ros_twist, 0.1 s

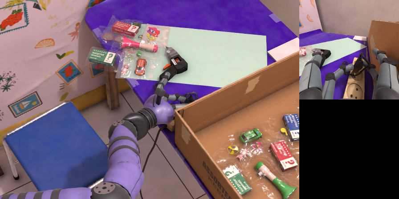R 778 123 90, 95 24 -20, 26 -96 7, 126, tips 18 -77 146, 18 67 148, -18 44 148, -18 5 136. Camera 261 -523 1184, 31 50 -81, 86 -51 1

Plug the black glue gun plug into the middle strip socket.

twist: {linear: {x: 0.000, y: 0.000, z: 0.000}, angular: {x: 0.00, y: 0.00, z: 0.00}}
gripper: {position: 0.126}
thumb: {thumb_x: 0.000, thumb_y: 0.000, thumb_z: 0.000}
index: {index_x: 0.000, index_y: 0.000, index_z: 0.000}
middle: {middle_x: 0.000, middle_y: 0.000, middle_z: 0.000}
ring: {ring_x: 0.000, ring_y: 0.000, ring_z: 0.000}
